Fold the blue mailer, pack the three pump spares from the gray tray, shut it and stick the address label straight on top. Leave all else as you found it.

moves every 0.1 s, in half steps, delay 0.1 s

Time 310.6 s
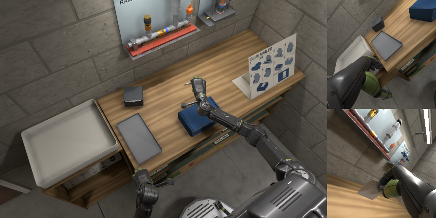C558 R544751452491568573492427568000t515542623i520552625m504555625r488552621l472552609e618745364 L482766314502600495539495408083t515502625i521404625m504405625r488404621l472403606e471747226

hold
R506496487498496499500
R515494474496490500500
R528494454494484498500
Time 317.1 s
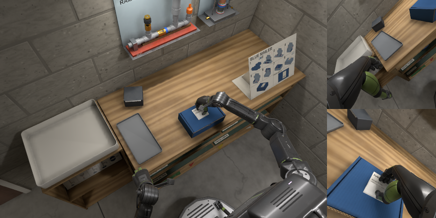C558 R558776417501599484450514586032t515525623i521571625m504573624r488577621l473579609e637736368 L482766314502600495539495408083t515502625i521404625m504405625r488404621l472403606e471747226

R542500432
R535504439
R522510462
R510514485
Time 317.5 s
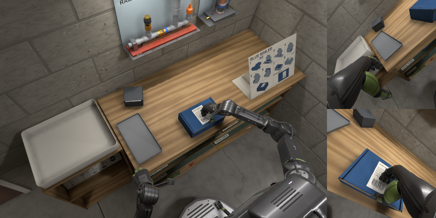C558 R565776404501599485450513586043t515518624i521576626m504576625r488577621l473579609e649738365 L482766314502600495539495408083t515502625i521404625m504405625r488404621l472403606e471747226

R502514494
hold
R503514495
hold
hold
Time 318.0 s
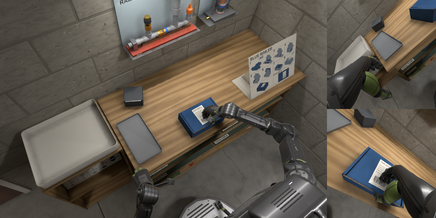C558 R566777403500599486450512586043t515518624i521575625m504576625r488577621l473579609e651738364 L482766314502600495539495408083t515502625i521404625m504405625r488404621l472403606e471747226

R503504495i500501500
R503494492t500496500i500505500m501505501r500503500l500503500
R505478477499496497500i500505500m501505501
R509462456503490499500t500494500i500506500m501508501r500506500l500505500
R518458428507484500500t500492500i500507500m500508500r500508500l500507500
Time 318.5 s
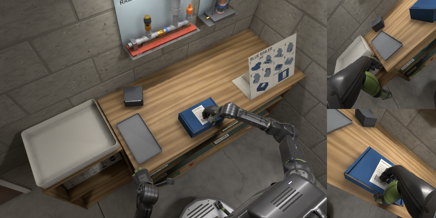C558 R567775401501599485449513585049t515515624i521579625m504579625r488579621l473581609e651738364 L482766314502600495539495408083t515502625i521404625m504405625r488404621l472403606e471748226

R523466405509480501500t500495500i500504500m499504500r500506500l500505500
R523472398510480499500t500489500i500510500m499510499r500511500l500510497e544484488
R521478404508480498500t500495500i500504500m500504500r500505500l500503499
R516484427506484499500t500490500i500509500m500509500r500509500l500506498
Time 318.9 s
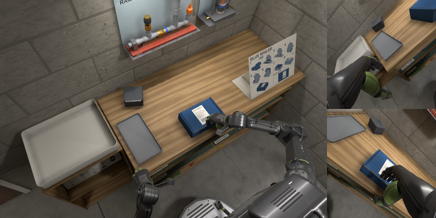C558 R571768383503600493438507578064t515508624i521587625m504587626r488587621l473589609e660735362 L482766314502600495539495408083t515502625i521404625m504405625r488404621l472403606e471747226

R509490453503490499500m500505500
R504494479l500504499
R503498492500498500500l499503499
hold
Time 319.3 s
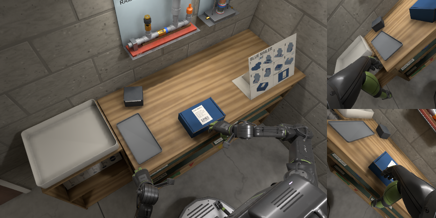C558 R574766372504600496432505573083t515498624i521595626m504595625r488596622l473595607e664734361 L482766314502600495539495408083t515502625i521404625m504405625r488404621l472403606e471747226

hold
hold
hold
hold
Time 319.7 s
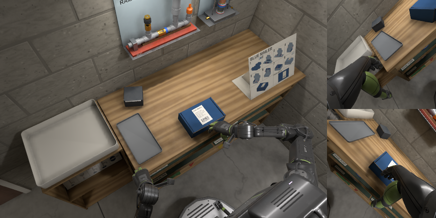C558 R574766372504600496432505573083t515497624i521595626m504596625r488596621l472597606e664733361 L482766314502600495539495408083t515502625i521404625m504405625r488404621l472403606e471747226

hold
hold
hold
hold
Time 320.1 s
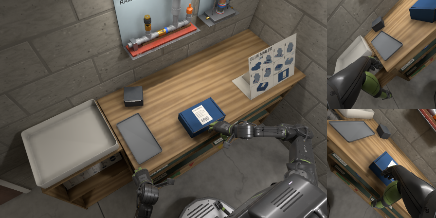C558 R574766372504600496432505573083t515497624i521595626m504596625r488596621l472597606e664733361 L482766314502600495539495408083t515502625i521404625m504405625r488404621l472403606e471747226

done
